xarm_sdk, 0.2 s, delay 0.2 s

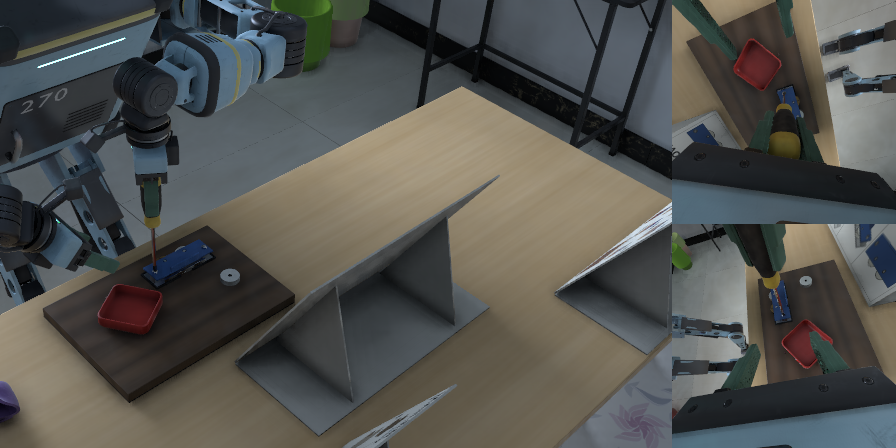R 454 -176 926, -1 70 -71, 100 1 0, 70. L 452 -68 972, 0 -1 -100, -85 52 -1, 29. Base. Camera 1439 -730 1895, -52 58 -63, 70 71 8
right.set_servo_cartesian([454.2, -175.8, 925.5, -180.0, -44.5, 90.7])
right.set_gripper_position(538)
left.set_servo_cartesian([452.4, -67.7, 971.8, -179.5, -0.4, -121.5])
left.set_gripper_position(224)
base.move(0.0, 0.0, 0.0)

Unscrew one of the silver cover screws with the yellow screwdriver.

right.set_servo_cartesian([454.4, -175.8, 925.5, -180.0, -44.5, 90.7])
left.set_servo_cartesian([453.4, -67.4, 969.9, -180.0, -0.4, -67.9])
left.set_gripper_position(0)
base.move(-0.2, 0.2, 0.0)
